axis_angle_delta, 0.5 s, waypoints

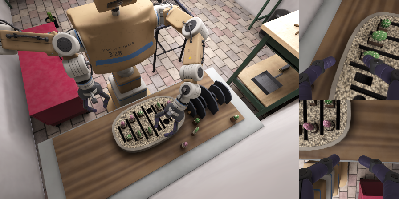R 367 -249 222, 24 0 -97, 0 -100 0, 31, tips 0 -24 146, 0 24 147. L 573 -35 157, 22 -62 -75, -94 -35 1, 45, tips 0 31 146, 0 -31 146. Base. Camera 725 -198 872, -40 23 -89, 46 89 3

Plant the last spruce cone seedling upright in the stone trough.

right position: 0.0 0.0 0.0; gripper: 3.1; thumb: 0.0 0.0 0.0; index: 0.0 0.0 0.0
left position: 5.7 5.4 -2.6; rotation: 0.01 -0.01 1.00 32.0; index: 0.0 0.0 0.0
base: 0.0 0.0 0.0
